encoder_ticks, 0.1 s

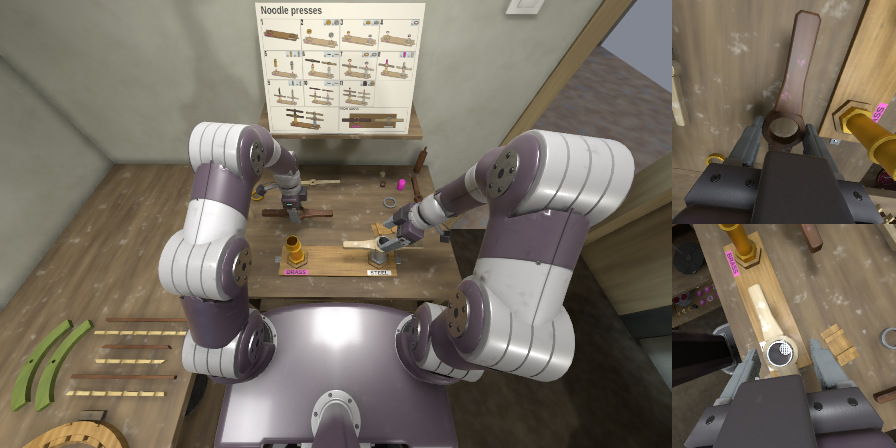R joints 14 -1 37 115 48 40 -131, 354 -152 161, 10 47 -88, 98 -22 -1, 71. L joints -7 31 22 88 0 38 -84, 486 138 102, 1 0 -100, -100 1 -1, 57. Torso joints 650. Base. Head 0 57. Camera 12 0 753, 54 0 -84, 0 -100 0
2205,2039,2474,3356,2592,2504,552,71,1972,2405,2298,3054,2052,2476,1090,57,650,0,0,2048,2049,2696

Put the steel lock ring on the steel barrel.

2146,2140,2384,3253,2403,2540,693,68,1966,2279,2303,3157,2052,2501,1095,46,650,0,0,2048,2047,2696
